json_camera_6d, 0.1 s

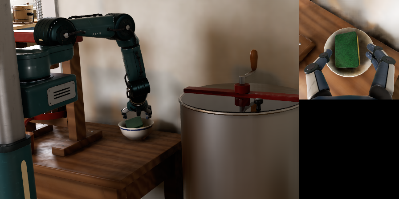R -51 63 1940, -6 48 88, 99 -8 11, 72, tips 0 -43 122, 10 43 123, -10 43 123. Camera 626, -5 -97 -24
{"arm": {"position": [-0.051, 0.063, 1.940], "rotation": [-0.123, -0.876, 0.467, 0.991, -0.079, 0.112], "gripper": 0.072, "thumb": [0.000, -0.043, 0.122], "index": [0.010, 0.043, 0.123], "middle": [-0.010, 0.043, 0.123]}}

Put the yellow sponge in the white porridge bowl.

{"arm": {"position": [-0.049, 0.041, 1.899], "rotation": [-0.122, -0.876, 0.467, 0.990, -0.077, 0.115], "gripper": 0.072, "thumb": [0.000, -0.044, 0.122], "index": [0.010, 0.043, 0.123], "middle": [-0.010, 0.042, 0.123]}}
